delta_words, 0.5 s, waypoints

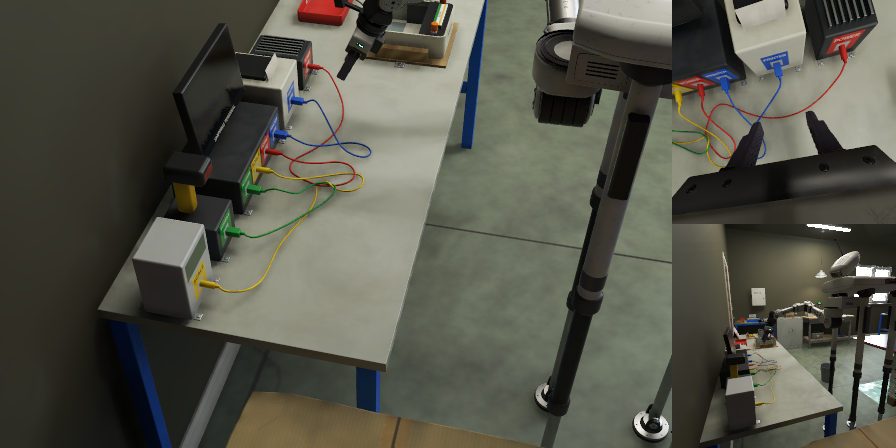R -2 1151 1736, -42 90 11, 26 1 97, 60. Base. Camera 1314, -2 69 72, 100 2 0

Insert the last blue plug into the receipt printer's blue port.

done
